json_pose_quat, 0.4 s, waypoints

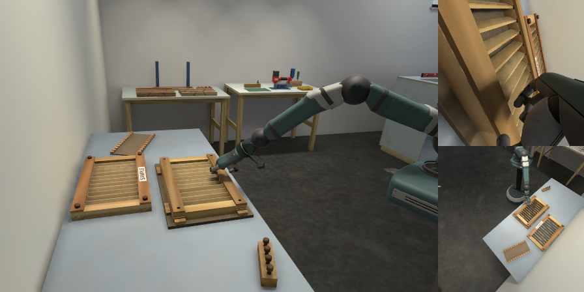R 668 435 54, 49 -17 -85, 32 95 -1, 31, tips 16 16 107, 16 79 108, 6 44 73. Base. Camera -205 1100 617, 75 -55 -37, -57 -82 5
{"arm": {"position": [0.668, 0.435, 0.054], "rotation": [0.267, 0.153, 0.950, -0.048], "gripper": 0.031, "thumb": [0.016, 0.016, 0.107], "index": [0.016, 0.079, 0.108], "middle": [0.006, 0.044, 0.073]}, "base": [0.000, 0.000, 0.000]}

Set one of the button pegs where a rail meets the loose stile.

{"arm": {"position": [0.669, 0.435, 0.085], "rotation": [0.265, 0.159, 0.950, -0.051], "thumb": [0.015, 0.016, 0.107], "middle": [0.006, 0.044, 0.074]}, "base": [-0.001, 0.000, 0.000]}
